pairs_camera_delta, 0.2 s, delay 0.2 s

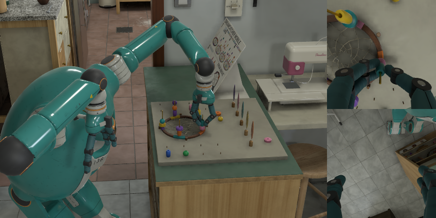R -188 133 1393, 1 88 47, 35 -44 82, 126, tips 0 -75 146, 12 74 147, -12 74 147. L 155 50 1870, 1 89 47, 86 24 -46, 6, tips 0 13 145, 12 -10 146, -12 -10 146. Base. Camera 1826, -1 -88 -47

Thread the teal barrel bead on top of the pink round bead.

L: position x=+0 y=-30 z=-17 grip=+6 thumb thumb_x=+0 thumb_y=+4 thumb_z=+0 index index_x=+0 index_y=-4 index_z=+0 middle middle_x=+0 middle_y=-4 middle_z=+0
